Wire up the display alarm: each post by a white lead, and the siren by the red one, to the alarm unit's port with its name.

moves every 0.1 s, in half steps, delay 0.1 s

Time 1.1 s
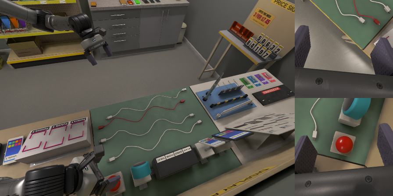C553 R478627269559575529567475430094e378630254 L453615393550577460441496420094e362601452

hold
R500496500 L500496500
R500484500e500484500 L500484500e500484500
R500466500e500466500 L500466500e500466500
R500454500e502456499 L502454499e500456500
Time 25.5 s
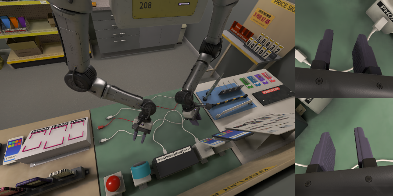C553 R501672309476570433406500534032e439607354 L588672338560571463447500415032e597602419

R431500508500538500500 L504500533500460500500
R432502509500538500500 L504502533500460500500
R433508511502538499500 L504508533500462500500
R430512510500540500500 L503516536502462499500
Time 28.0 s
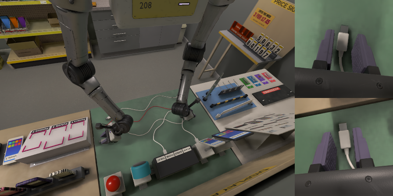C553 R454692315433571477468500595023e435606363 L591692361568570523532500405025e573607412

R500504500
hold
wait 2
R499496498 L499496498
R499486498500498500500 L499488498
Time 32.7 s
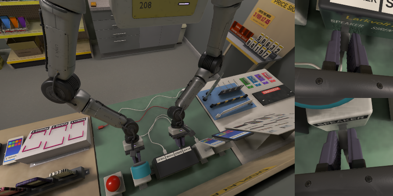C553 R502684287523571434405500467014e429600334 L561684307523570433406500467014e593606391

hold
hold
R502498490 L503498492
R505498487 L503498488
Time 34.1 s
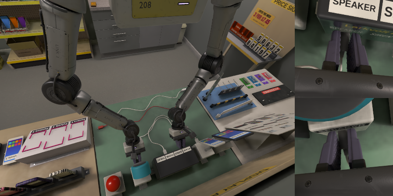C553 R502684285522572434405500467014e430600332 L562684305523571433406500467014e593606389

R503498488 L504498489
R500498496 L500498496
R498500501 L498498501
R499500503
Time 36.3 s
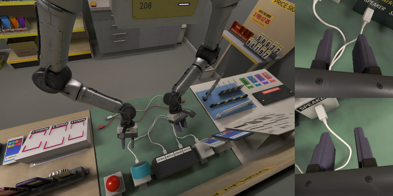C553 R488672302499571430400500501032e418599348 L564672329545570444422500437032e590605412

R452500540500538500500 L518500564500460500500
R451500538500538500500 L518500562500462500500
R454500539500540500500 L518500562500462500500
R454500539500540500500 L518502562499460498500
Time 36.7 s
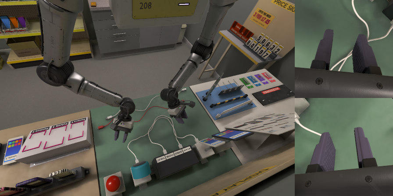C553 R477672311479571433405500530032e417599357 L568672343559570459444500417032e585604421

R452502540500538500500 L517502565501460497500
R451506542498538501500 L516500563502462499500
R455508541498540501500 L516500563500462500500
R457514540500540500500 L518504564500462500500
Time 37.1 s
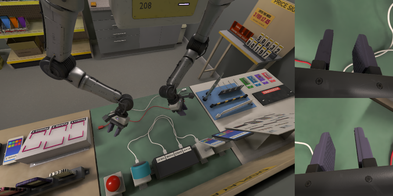C553 R467673318463571440416500554032e416599364 L571672355568570476467500406032e581603426

R453520541501538502500 L516510563500460500500
R454524543501538502500 L514516564500460500500
R456524542500538500500 L514520564500462500500
R457524540500538500500 L514524564502462499500
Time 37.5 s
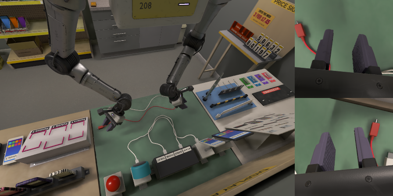C553 R456678329445571456438500578032e418599373 L575675371572570500500500400032e575601434

R462520537500534500500 L513526562500462500500
R474514525500522500500 L512524559500464500500
R485508516500512500500 L512520554500468500500
R495502504500506500500 L506514537500476500500
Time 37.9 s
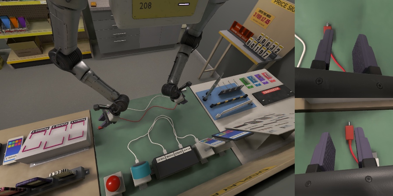C553 R449681335437571468455500589032e419599376 L578680383570570517525500403032e571600436

R498500501 L505506520500486500500
L502502508
hold
hold
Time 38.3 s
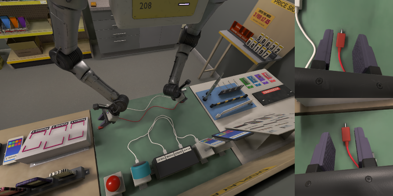C553 R449682336436571470457500590032e419599377 L579682388567570526536500407032e569599437

hold
R499504498500502500500 L502504499
R497508497 L503508501
R490518493500504500500 L505518502
R486528493500508500500 L505528502500498500500
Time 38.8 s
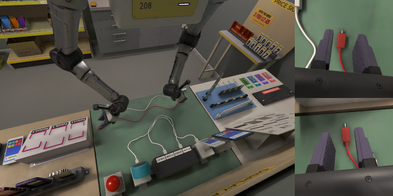C553 R448683336436571471458500591032e420599376 L579683389567570526536500407032e570600436

R489534494 L504534500
R494536496502504499468 L504536498500500500468
R497530499 L501532502
R500522500 L500522500
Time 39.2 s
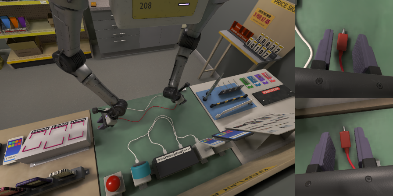C553 R446689334435571473462500593032e423601375 L580690389567569526537500407032e569601433

R499512503 L500510500
R500504500 L500504500
hold
hold
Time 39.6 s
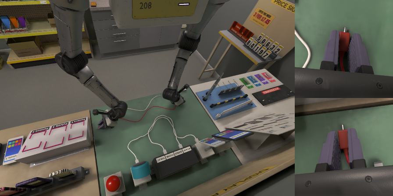C553 R446692335435571474462500593015e425602374 L580693389567569526537500407016e569602430

hold
R500494500 L500496500
R500486500 L499486498
R501468497500496500500 L498466496500502500500
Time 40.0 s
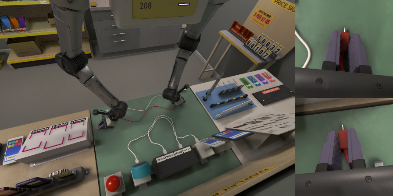C553 R446692334435571474462500593014e425602374 L580692389567569526537500407014e569602431

R502450490498492501500 L497448488500508500500
R508440479498482501500 L489442472500518500500
R513442466500472500500 L483444453500528500500
R517460455500466500500 L479460439500534500500
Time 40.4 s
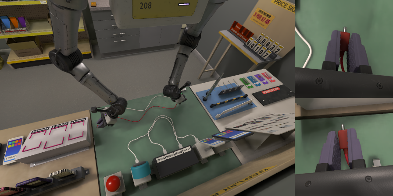C553 R447681331438571467453500588014e416598374 L578681384569570520528500404014e571600436

R519478451500462500500 L478478433499538498500
R521492451500462500500 L477492431499538498500
R519498451500462500500 L475498432500538500500
R519500451500460500500 L474500433500540500500
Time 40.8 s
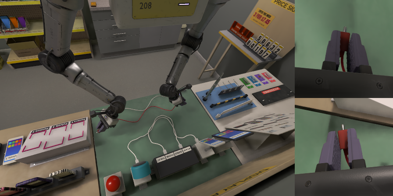C553 R452676321449571451431500572014e412597366 L573677370572569500500500400014e574602430

R519500451500460500500 L474500433500540500500
R520500453500462500500 L474500433500538500500
R522500452500462500500 L474500433500538500500
R523500454500460500500 L474500433500540500500
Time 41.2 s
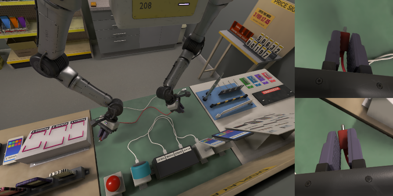C553 R456676310466571439413500548014e409595358 L568677355569569479471500404014e576605423

R523500454499460498500 L474500433501540502500
R521500455499462498500 L472500434501538502500
R521500455500462500500 L472500434498538501500
R521498455500462500500 L472500434498540501500
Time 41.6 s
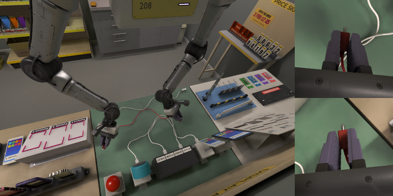C553 R461676302483571432403500524014e407593352 L562677342561570462447501415014e579606417

R522500457502462499500 L472500434500540500500
R521502455502460499500 L470500435500538500500
R521504455500460500500 L470500435501538502500
R522510457500462500500 L471502436501538502500
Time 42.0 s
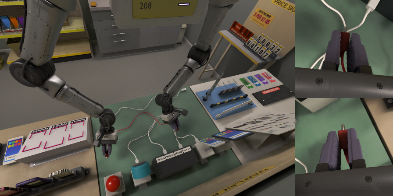C553 R466677290506571430400500491014e404590341 L555677326545569444422500437014e583608405

R523518459500466500500 L473508437500538500500
R518522463500476500500 L474516439500536500500
R513524470500484500500 L479522446500530500500
R510520478 L490524459500520500500
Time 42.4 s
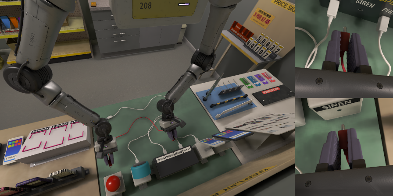C553 R470680283520571433404500471014e406590336 L550679314530569435409500459014e585608397

R506512484 L497522470
R504506489 L502514479501502502500
L503506488
R502500499 L504502494
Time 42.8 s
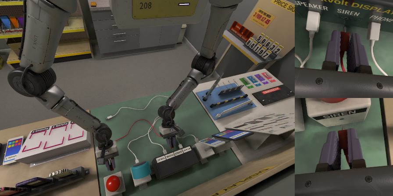C553 R471683278523571433405500467014e410591333 L549683306524570432406500467014e584608390

hold
hold
hold
R499502498 L501500497
R501502493 L501502493
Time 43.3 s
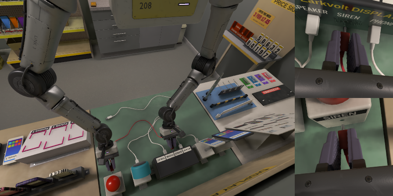C553 R472683278523571433405500468014e410591333 L549683306524570432406500467014e584608389

R503500488 L505502487
R505500487 L506500484
R506500489 L505498487
R503500492 L502500490
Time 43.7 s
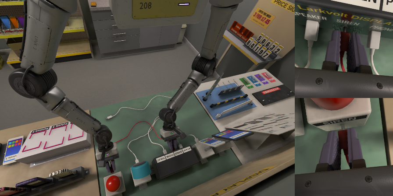C553 R472683276523571433405500468014e411592332 L550684303524570432406500467014e583608388

R503498492
R501498493 L503498492
hold
hold
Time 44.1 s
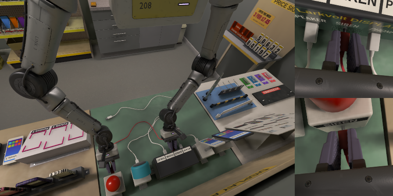C553 R472684276522572434405500468014e411592332 L550684303524570433406500467014e583608387

R504498489 L504498489
R504498485 L506496484
R507496477 L508496474
R510496469 L511496466
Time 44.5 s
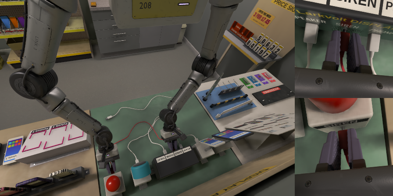C553 R472684276522572434405500468014e412592331 L550684302524570433406500467014e584608386

R511494466 L511496466
R509494467 L510496469
L509496467
R510494469497500497500
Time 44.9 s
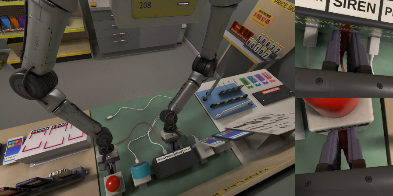C553 R473684274522572435406499467014e412591330 L551684301524571433406500467014e584608385

L511496466496500500500
hold
R509494472 L510496469
R507496477 L507496477
R504496485 L504496485
R501496493 L501496493
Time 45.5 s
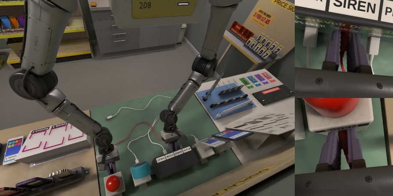C553 R473684274523572435406500467014e412592330 L551684301523571433406500467014e584608385

R500496500e498496501 L498498501
R499496503 L497498503
hold
hold
